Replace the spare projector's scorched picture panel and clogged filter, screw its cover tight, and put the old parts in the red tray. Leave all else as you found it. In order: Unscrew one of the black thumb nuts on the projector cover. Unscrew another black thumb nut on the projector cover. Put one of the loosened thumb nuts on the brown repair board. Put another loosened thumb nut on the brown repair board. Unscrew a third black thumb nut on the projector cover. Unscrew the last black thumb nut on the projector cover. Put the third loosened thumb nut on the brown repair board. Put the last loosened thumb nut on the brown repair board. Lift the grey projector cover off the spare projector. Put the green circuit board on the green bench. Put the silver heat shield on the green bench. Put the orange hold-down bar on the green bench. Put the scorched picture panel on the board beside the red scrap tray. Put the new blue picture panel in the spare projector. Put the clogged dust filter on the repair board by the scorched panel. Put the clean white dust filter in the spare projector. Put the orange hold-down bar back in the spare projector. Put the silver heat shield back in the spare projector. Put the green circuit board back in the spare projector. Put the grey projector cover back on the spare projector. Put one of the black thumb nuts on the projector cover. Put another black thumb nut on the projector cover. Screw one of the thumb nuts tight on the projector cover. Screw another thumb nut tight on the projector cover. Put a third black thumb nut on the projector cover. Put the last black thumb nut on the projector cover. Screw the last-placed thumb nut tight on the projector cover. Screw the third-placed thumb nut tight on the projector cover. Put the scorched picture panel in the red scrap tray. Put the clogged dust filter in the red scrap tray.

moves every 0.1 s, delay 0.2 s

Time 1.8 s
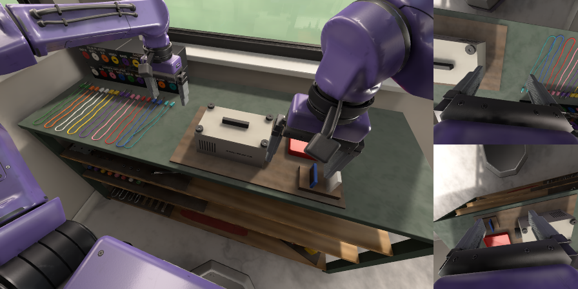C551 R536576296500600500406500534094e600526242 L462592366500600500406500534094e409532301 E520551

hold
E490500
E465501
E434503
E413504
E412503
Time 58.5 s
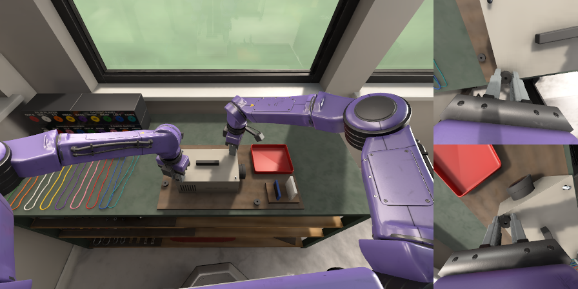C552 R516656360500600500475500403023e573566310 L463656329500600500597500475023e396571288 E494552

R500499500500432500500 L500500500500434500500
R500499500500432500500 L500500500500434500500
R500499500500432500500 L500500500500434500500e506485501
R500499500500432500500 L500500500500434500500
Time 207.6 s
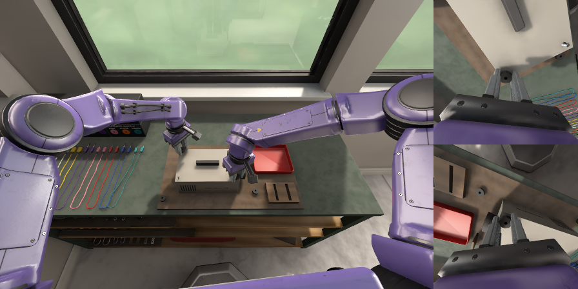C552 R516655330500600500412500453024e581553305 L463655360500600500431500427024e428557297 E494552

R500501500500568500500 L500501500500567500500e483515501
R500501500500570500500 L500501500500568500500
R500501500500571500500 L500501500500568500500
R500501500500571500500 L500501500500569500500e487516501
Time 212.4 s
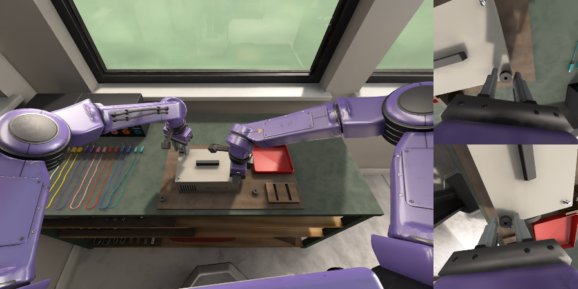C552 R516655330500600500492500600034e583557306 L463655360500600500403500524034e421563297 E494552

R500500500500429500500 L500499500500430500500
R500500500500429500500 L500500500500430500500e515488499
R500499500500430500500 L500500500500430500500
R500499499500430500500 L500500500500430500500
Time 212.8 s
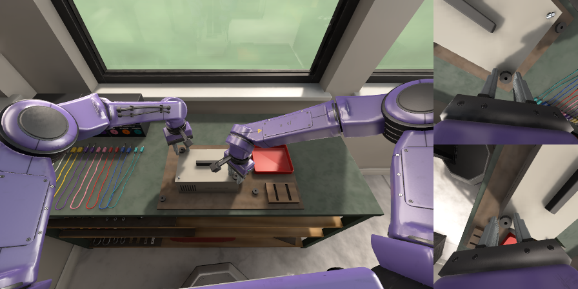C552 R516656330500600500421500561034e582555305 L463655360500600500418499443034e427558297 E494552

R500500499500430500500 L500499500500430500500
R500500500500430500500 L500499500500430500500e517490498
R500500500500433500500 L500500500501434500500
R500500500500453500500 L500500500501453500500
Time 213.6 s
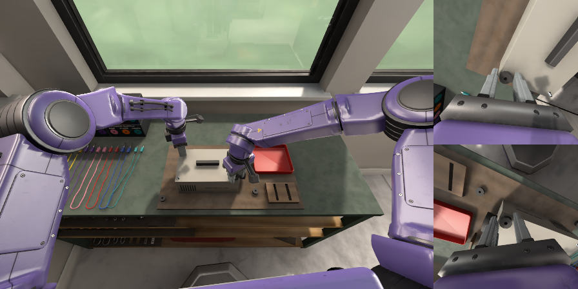C552 R516655330500600500417500443034e582554305 L463655360500600500528500404034e436552296 E494552

hold
R500500500500500500483 L500500500500500500483
hold
hold
hold
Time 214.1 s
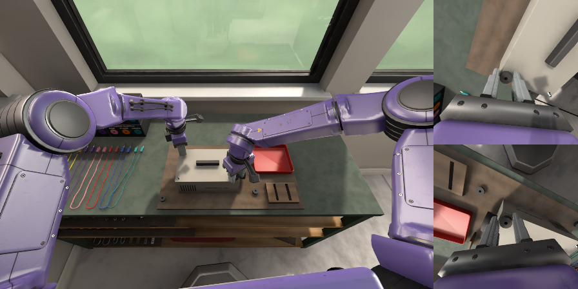C552 R516655330500600500418500443024e582554305 L463655360500600500529500404024e436552296 E494552

R500500500500513500493 L500500500500512500492
R500500500500535500504 L500500500500534500500
R500500500500555500500 L500500500500554500500e483508502
R500500500500566500500 L499500500500565500500
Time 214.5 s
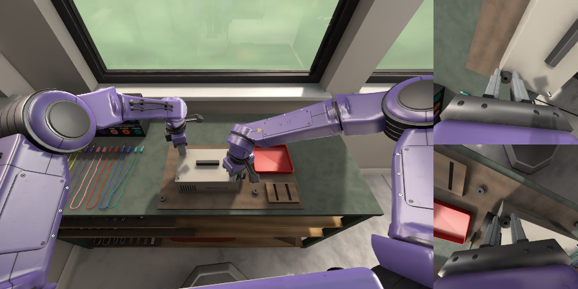C552 R516655330500600500413500450023e582554305 L463655360500600500521500402024e435553296 E494552

R500500500500569500500 L499500500500567500504
R500500500500570500500 L499500500500568500500e481512502
R500500500500570500500 L500500500500568500500
R500500500499571500500 L500500500500569500500
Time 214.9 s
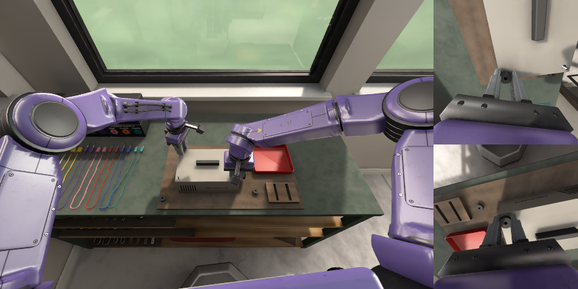C552 R516655330500600500403500523023e582555305 L463655360500600500449500414023e429556297 E494552

R500500500499571500500 L500500500500568500500e483515501
R500500500500571500500 L500500500500568500500
R500500500500570500500e501501500 L500500500500568500500
R500500500500570500500 L500500500500569500500
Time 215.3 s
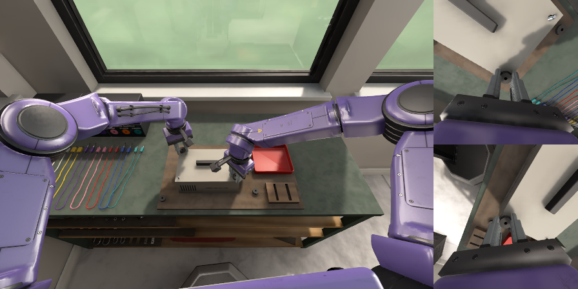C552 R516655330500600500453500588023e583557306 L463655360500600500402500478024e423561297 E494552

R500500500500570500500 L500500500500569500500e488514500
R500500500500570500500 L500500500500568500500
R500500500500571500500 L500500500500568500500e489516500
R500500500500571500500 L500500500500568500500
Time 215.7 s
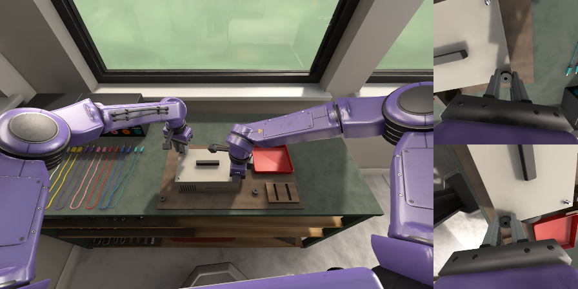C552 R516655330500600500533500594023e584558306 L463655360500600500417500556024e419565297 E494552

R500500500500570500500 L500500500500569500500
R500500500500570500500 L500500500500569500500e493515500
R500500500500570500500 L500500500500569500500
R500500500500571500500 L500500500500568500500e493516499
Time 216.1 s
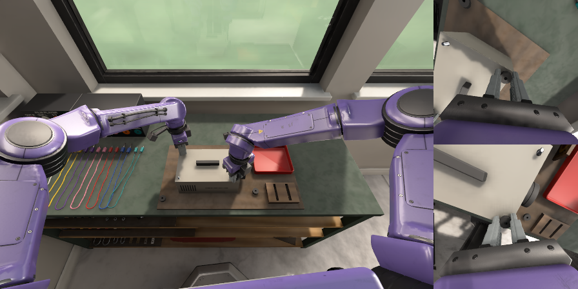C552 R516656330500600500592500538023e585560306 L463655360500600500484500599024e416570297 E494552

R500500500500571500500 L500500500500568500500
R500500500500571500500 L500500500500568500500
R500500500500570500500 L500500500500569500500e494513499
R500500500500570500500 L500500500500569500500
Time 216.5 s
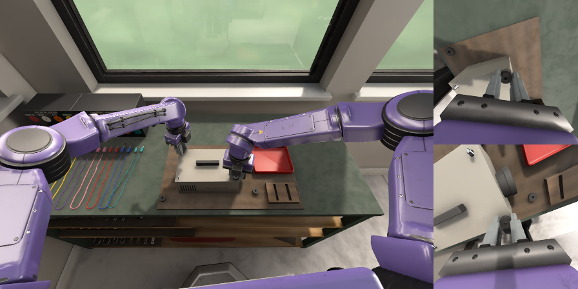C552 R516655330500600500590500457023e586562306 L463655360500600500561500579024e414575297 E494552

R500500500500570500500 L500500500500568500500
R500500500500570500500 L500500500500566500500e497512498
R500500500500558500500 L500500500500554500500
R500500500500537500500 L500500500500535500500
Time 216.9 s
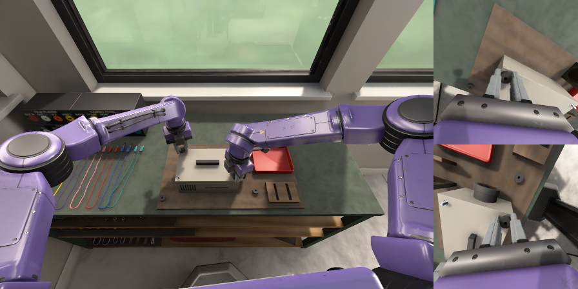C552 R516655330500600500529500404023e588564306 L463655360500600500599500510024e412578296 E494552

R500500500500517500511 L500500500500517500511
hold
hold
hold
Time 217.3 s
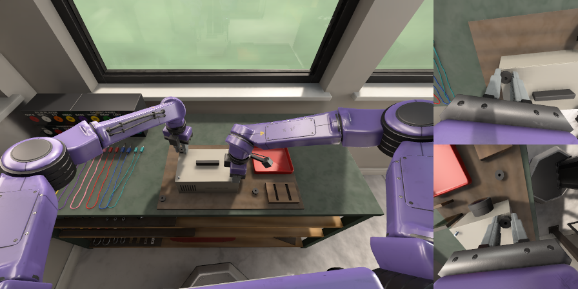C552 R516656330500600500486500401034e588566306 L463655360500600500595500470035e412581296 E494552

R500500499500487500500 L500500499500487500500
R500500499500465500500 L500500499500465500500e500496500
R500499500500445500500 L500500500500445500500
R500499500500434500500 L500500500500434500500
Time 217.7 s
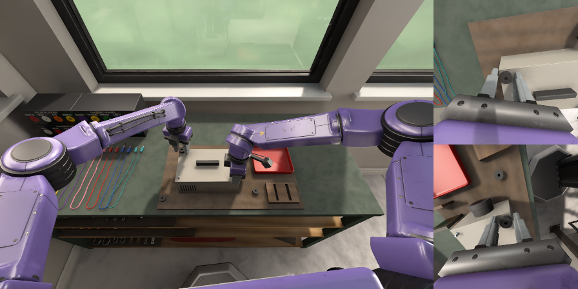C552 R516656330500600500493500400034e588565306 L463655360500600500597500477034e412580296 E494552

R500500500500430500500 L500499500500430500500e503488502
R500500500500430500500 L500499500500430500500
R500500500500430500500 L500500500500430500500
R500500500500430500500 L500500500500430500500e506488502
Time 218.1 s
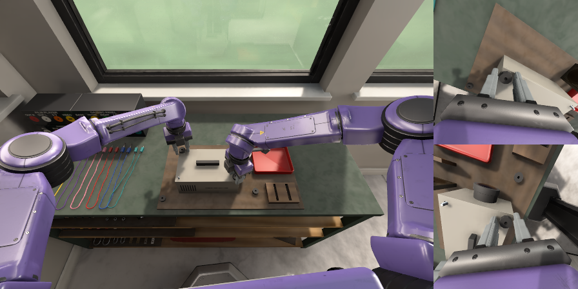C552 R516656329500600500564500423034e587563306 L463656360500600500586500551035e413576296 E494552

R500500500500429500500 L500500500500429500500
R500499500500429501500 L500500500500429500500e506488501
R500499499500430500500 L500499499500430500500
R500500499500430500500 L500499500500430500500e507488501
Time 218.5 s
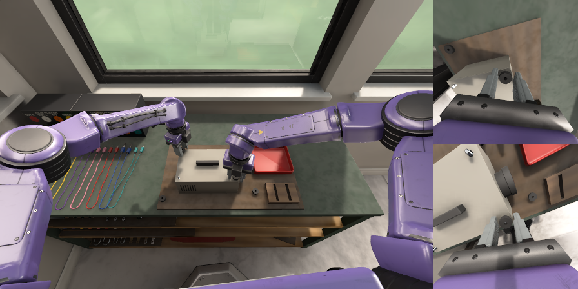C552 R516656330500600500600500497034e585560306 L463655360500600500520500598035e415572297 E494552

R500500500500430500500 L500500499500430500500
R500500500500430500500 L500500500500430500500
R500500500500430500500 L500500500500430500500e511486501
R500500500500429500500 L500499500500430500500
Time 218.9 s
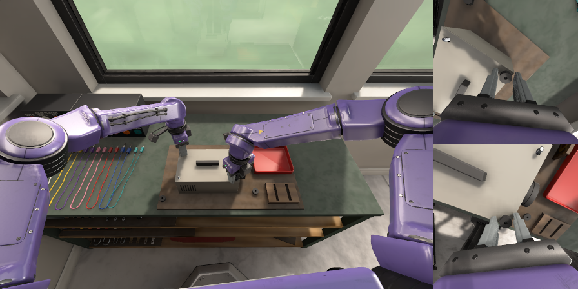C552 R516656330500600500570500572034e584558306 L463656360500600500440500580035e418567297 E494552

R500499500500429500500 L500499500500430500500
R500500500500430500500 L500499500500430500500e512487500
R500500500500430500500 L500500500500430500500
R500500500500430500500 L500500500500429500500
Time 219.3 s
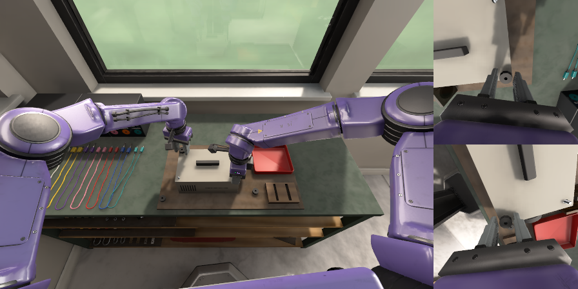C552 R516656330500600500493500600034e583556306 L463656360500600500400500510035e423562297 E494552

R500500500500429500500 L500500499500430500500e515487499
R500500500500429500500 L500499500500430500500
R500500500500430500500 L500499500500430500500
R500499500500430500500 L500500500500430500500e518489498
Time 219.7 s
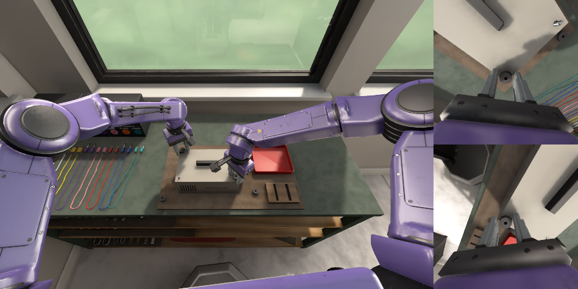C552 R516656330500600500421500562034e582555305 L463656360500600500426500432035e428557297 E494552

R500500500500430500500 L500500500500430500500
R500500499500430500500 L500500500500430500500
R500500499500442500500 L500499500500442500500
R500499500500464500500 L500499500501464500500e509494498
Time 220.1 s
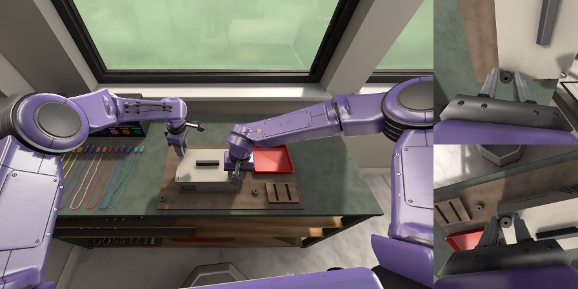C552 R516656330500600500401500483034e582554305 L463656360500600499501499400035e434554296 E494552

hold
hold
hold
R500500500
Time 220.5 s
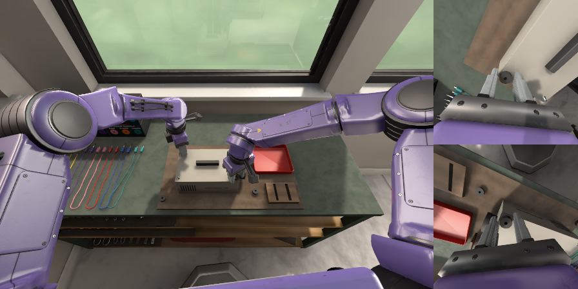C552 R516656330500600500417500444034e581554305 L463655360500600500542500409034e437552296 E494552

R500500500500500500483 L500500500500501500483
hold
hold
hold
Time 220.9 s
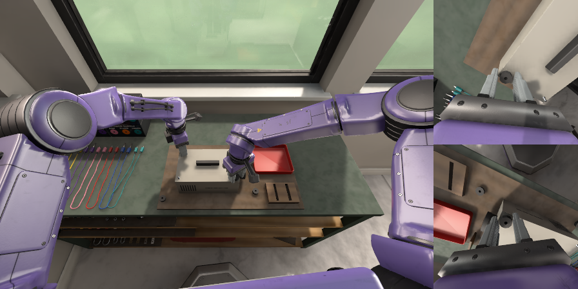C552 R516656330500600500417500444024e581554305 L463655360500600500541500409034e437552296 E494552

R500500500500500500493
hold
R500500500500504500500 L500500500500503500500
R500500500500523500504 L500500500500523500493
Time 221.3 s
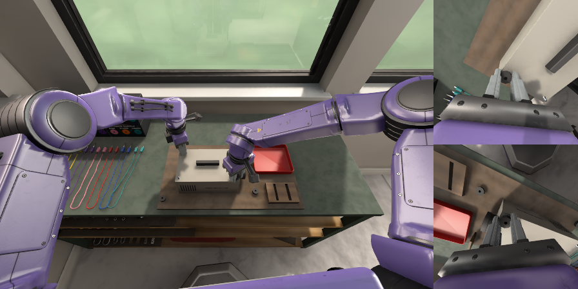C552 R516656330500600500417500444023e581554305 L463655360500600500541500409024e437552296 E494552

R500500499500546500500 L500500500500545500500
R500500499500562500500 L500500500500562500504e481510503
R500500499500568500500 L500500500500568500500
R500500499499570500500 L499500500500569500500
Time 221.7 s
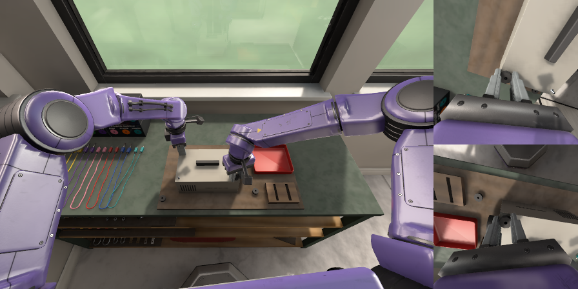C552 R516656330500600500401500483023e582555305 L463655360500600500500500400024e433553296 E494552

R500500499499570500500 L499500500500570500500e481513502
R500500499500570500500 L499500500500570500500
R500500499500570500500 L500500500500570500500e482515501
R500500499500571500500e501501500 L500500500500570501500
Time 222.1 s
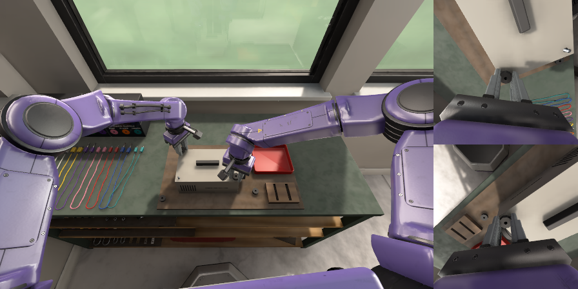C552 R516655330500600500421500561023e583556305 L463655360500600500426500433024e426557297 E494552

R500500500499571500500 L500500500500570500500
R500500500500571500500 L500500500500570500500
R500500500500570500500 L500500500500570500500e487515500
R500500500500570500500 L500500500500570500500
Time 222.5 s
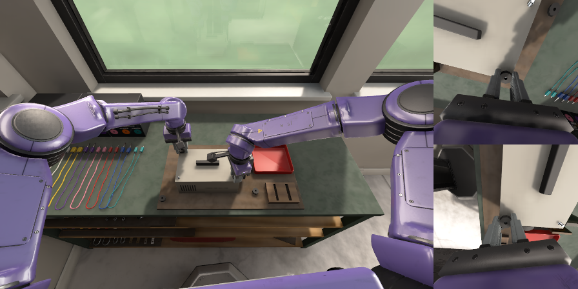C552 R516656330500600500493500600023e583556306 L463655360500600500400500509024e422562297 E494552

R500500500500570500500 L500500500500570500500e487517499
R500500500500571501500 L500500500500570500500
R500500500500571501500 L500500500501570500500
R500500500500570501500 L499500500501570500500e490514499
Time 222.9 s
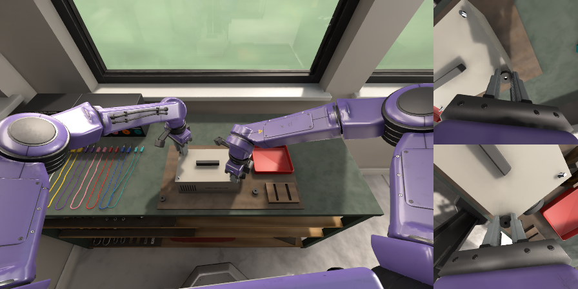C552 R516656330500600500569500572023e584558306 L463655360500600500440500580024e418568297 E494552

R500500500500570500500 L500500500500570500500
R500500500500570500500 L499500500500570500500
R500500500500571500500 L500500500500570500500e493514498
R500500500500571500500 L500500500500570500500
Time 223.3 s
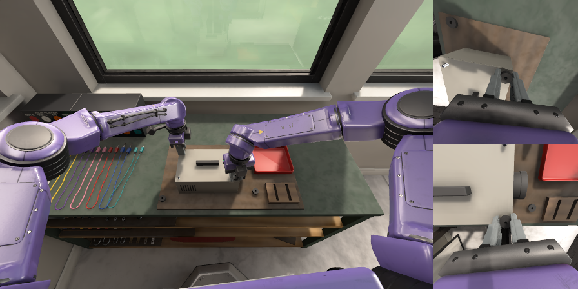C552 R516656329500600500600500497023e586560306 L463656360500600500519500598024e415572297 E494552

R500500500500571500500 L500500500500570500500
R500500500500570500500e504505500 L500500500500570500500e494514498
R500500500500570500500 L500500500500570500500
R500500500500569500500 L499500500500568500500
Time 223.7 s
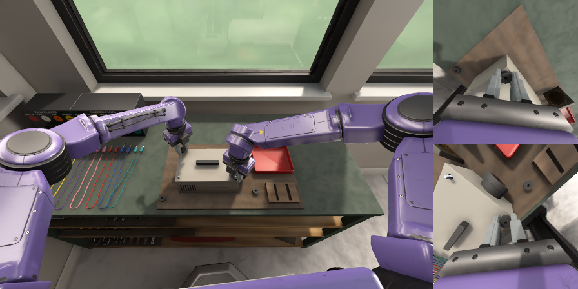C552 R516655329500600500564500423023e587563306 L463655360500600500586500552024e413576296 E494552

R500500500500564500500 L499500500500564500500e496513498
R500500500500546500500 L499500500500546500500
R500500500500526500511 L499500500500526500511
hold
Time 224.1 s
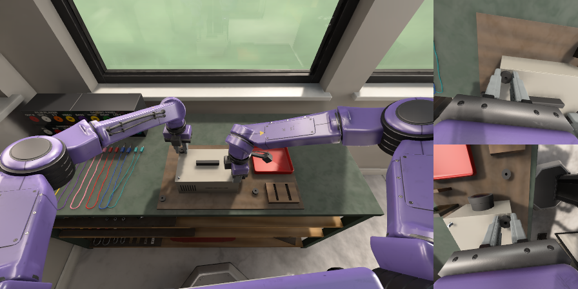C552 R516655330500600500495500400023e588565306 L463655360500600500598500480024e412581296 E494552

hold
L501500499500501500500
R500500500500496500500 L501500499500497500500
R500500500500477500500 L501500500500477500500
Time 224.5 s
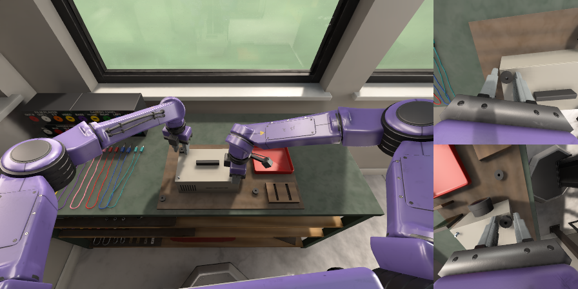C552 R516655330500600500486500401034e588565306 L462655360500600500596500471035e412581296 E494552

R500500500500455500500 L500500500500454499500
R500500499500438500500 L500500500500438499500e501491501
R500500499500432500500 L500500499500432500500
R500500499500430500500 L500500500500430500500
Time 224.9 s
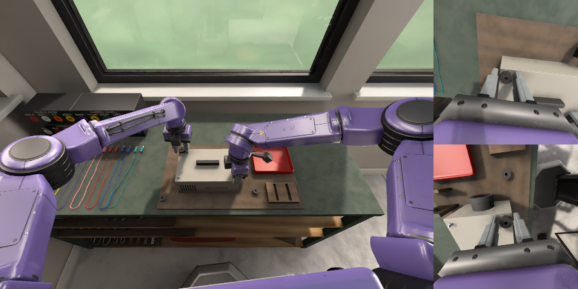C552 R516655330500600500528500404034e587564306 L463655360500600500599500513035e412579296 E494552

R500499500500430500500 L500499500500430500500e505487502
R500500500500429501500 L500499500500430500500
R500499500500430500500 L500500500500430500500e505488501
R500500500500430500500 L500500500500429500500
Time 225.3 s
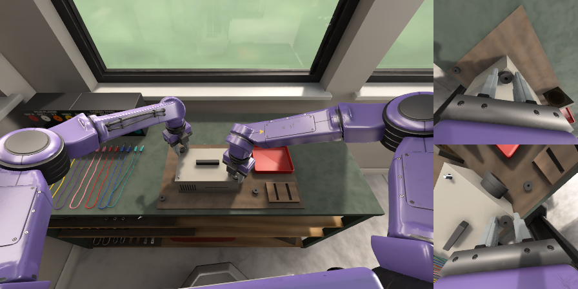C552 R516655329500600500590500456034e586561306 L463655360500600500557500582035e413574296 E494552

R500500500500430500500 L500500500500429500500e505488500
R500500500500429500500 L500500500500430500500
R500500500500429501500 L500499500500430500500
R500499500500430500500 L500499500500430500500e508486500
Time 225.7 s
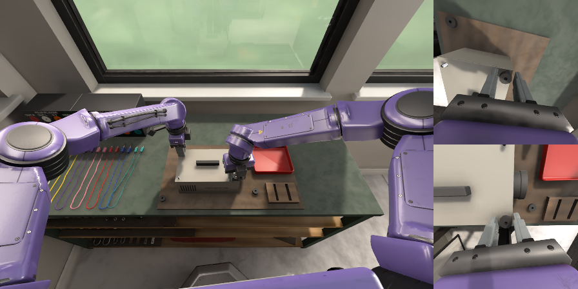C552 R516656330500600500593500537034e585559306 L463656360500600500477499597035e416570297 E494552

R500500500500430500500 L500499500500430499500
R500500500500430500500 L500500499500430499500
R500500500500430500500 L500500499500430500500
R500500500500430500500 L500499500500430500500e514486501
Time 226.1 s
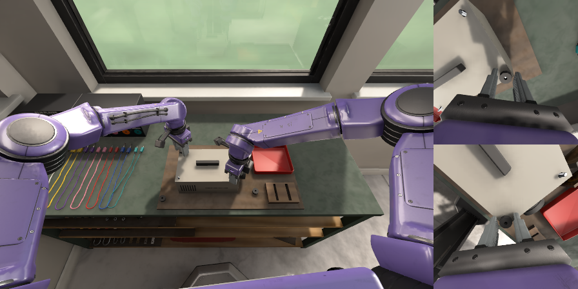C552 R516656330500600500534500594034e583558306 L463656360500600500412500548035e419565297 E494552

R501500500500429500500 L500499500500430500500
R500500500500429500500 L500500500500429500500e513489500
R500499500500430500500 L499500500500429500500
R500499499500430500500 L500500500500430499500
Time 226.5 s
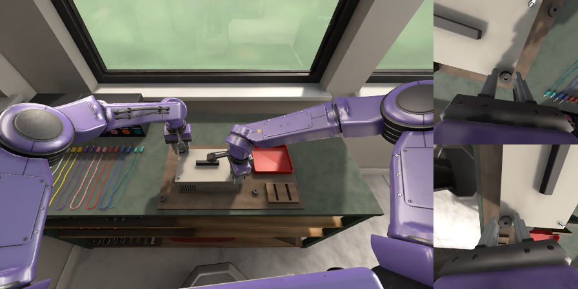C552 R516656330500600500453500588034e582556306 L463656360499600500406500467035e424560297 E494552

R500499499500430500500 L500499500500430499500e516488499
R500500500500429500500 L500499500500430500500
R500500500500429500500 L500500500500430500500
R500500500500430500500 L500500500500430500500e519490498
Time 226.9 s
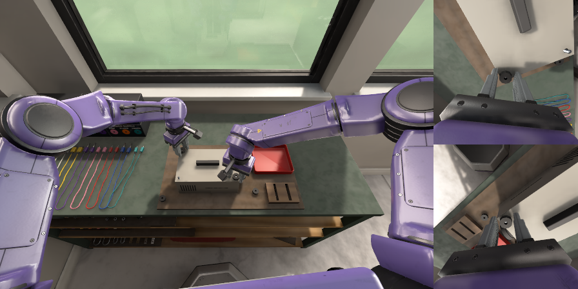C552 R516656329500600500403500524034e582555305 L463656360500600500462500408035e430556297 E494552

R500500500500434500500 L500500500500434500500
R500500500500453500500 L500499500500453500500
R500500500500475500500 L500499500500475500500
hold
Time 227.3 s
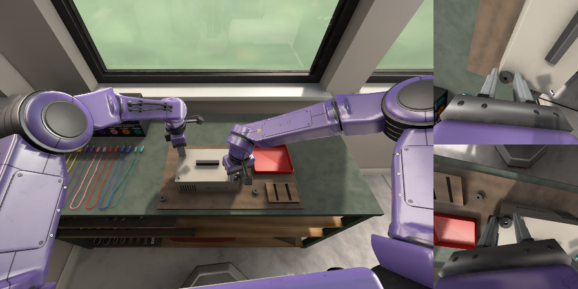C552 R516656330500600500413500450034e581554305 L463656360500600500536500407035e436553296 E494552

hold
hold
hold
R500500500500500500483 L500500500500501500483
hold
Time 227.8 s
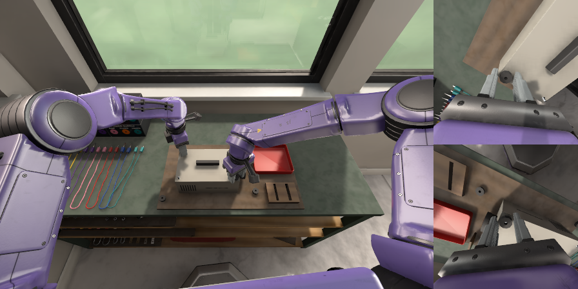C552 R516656330500600500417500444034e581554305 L463655360500600500543500410035e437552296 E494552

hold
hold
R500500500500513500500 L500500500500512500500
R500500500500535500492 L500500500500534500492e488505502
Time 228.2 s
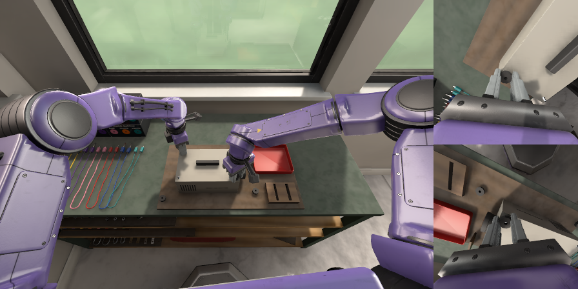C552 R516656330500600500417500444024e581554305 L463655360500600500542500409024e437552296 E494552

R500500500500555500500 L500500500500555500500
R500500500500566500500 L500500500500566500500
R500500500500569500500 L500500500500569500500e479512502
R500500500499570500500 L500500500500570500500
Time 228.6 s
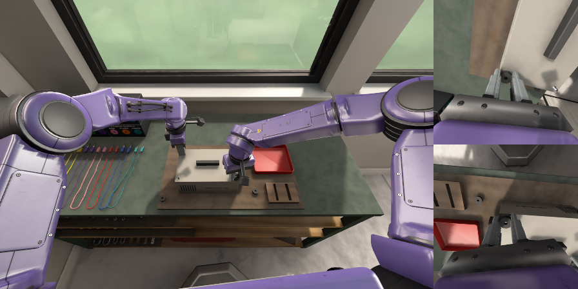C552 R516656330500600500400500493024e582555306 L463656360500600500491500400024e432555297 E494552

R500500500499570500500 L500500500500570500500
R500500500500570500500e501501500 L500500500500570500500
R500500500500571500500 L500500500500570500500
R500500500500571500500 L500500500500570500500e483516501
